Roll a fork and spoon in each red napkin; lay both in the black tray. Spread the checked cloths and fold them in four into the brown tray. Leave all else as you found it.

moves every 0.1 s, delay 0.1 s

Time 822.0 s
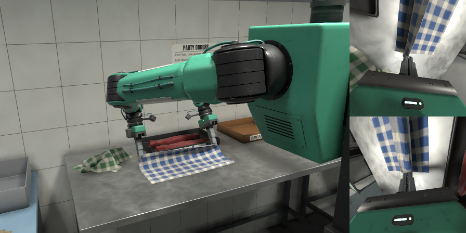C516 R545630583522588457460548578002e606552559 L461628545514595473543470415002e461544473

R506477490501500501500e518482512 L507474487
R507480488503500501500 L507477484500500500500
R509482484504500502500 L508479482501500500500
R510483483504500502500 L510480481501500501500
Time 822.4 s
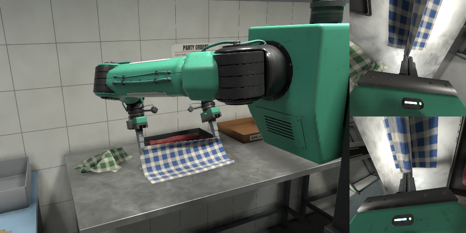C516 R547621580521589460460545580002e616544565 L463619540514595473543470415002e455536466

R510484483504500502500 L511481481501500501500
R510484482504500502500 L510481480502500501500
R510484481504500502500 L509482480
R510484481504500503500 L510482479501500501500e490486480
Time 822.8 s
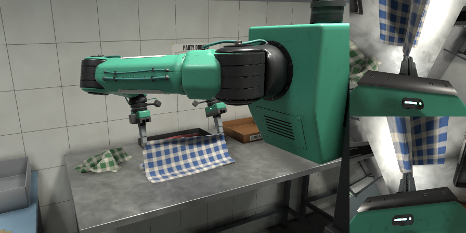C516 R551614572518592466458538582002e628538568 L467610532512596476544473414002e448530457

R511487481504500502500 L511485479502501501500e490486481
R512490480504500502500e518490503 L512488477503500501500
R513492478504500502500e517488503 L512491475503500501500
R512492477504500502500 L512491475503500502500
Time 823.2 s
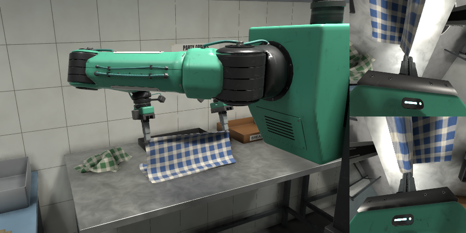C516 R555607563514595473457530585002e637534570 L472603522511597480544477413002e444525448

R513494478504500502500 L513493475503500502500
R512494478504500502500 L513493476503500502500
R512499478503500501500 L512498476
R511504479503500501500 L511504477e496499485
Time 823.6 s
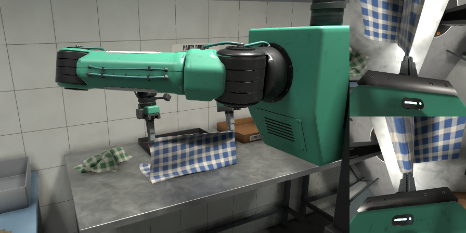C516 R560604553510597479456524587002e644530571 L477599512508599485545483412002e440523437

R508511486501500500500 L507512484499500499500e498502493
R503516497496499498500 L502518497497500499500
R497519507493500496500 L496520508496500498500
R493518515493500496500 L492519516496500498500
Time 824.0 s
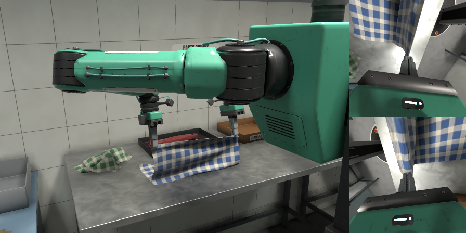C516 R562609549512596476456526586002e645532571 L479605507509598482544480413002e439524434

R491515518494500497500 L490517519497500499500
R491514517495500497500 L490515519498500499500
R492514517495500498500 L490515520498500499500
R492515517495500498500 L490517520498500499500
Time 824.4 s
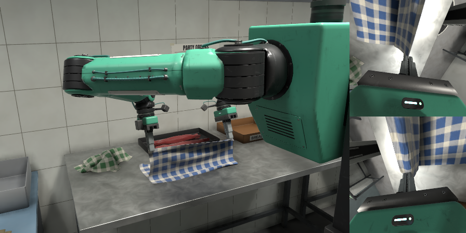C516 R559615556516593468458535583002e639537570 L475611515512597478544475414002e442528443

R491515518496500498500 L490518519498500500500e510509524
R492515517496500497500 L490518519498500500500e511508525
R492515516496500497500 L490517519498500499500
R492516516496500498500 L491518519
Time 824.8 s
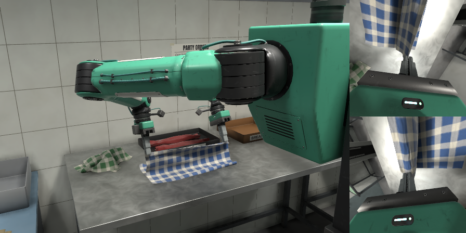C516 R555622565520590460460544580002e631543568 L470620525513596474543471415002e446533452

R491516517497500498500 L491518518499500500500
R492517517497500498500e472509491 L490518519
R492517517497499498500 L490519519
R491516517497499499500 L491519519
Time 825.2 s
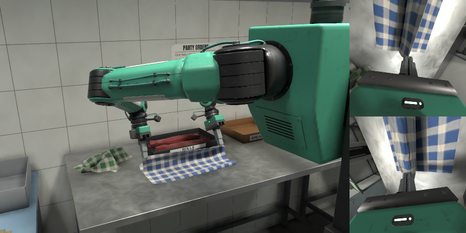C516 R551629572523586455461550577002e620548565 L466627533515595472543469415002e452539461

R491517517498500499500 L491520518
R492518516 L490520518
R493516514 L492518516
R495512510 L494513512
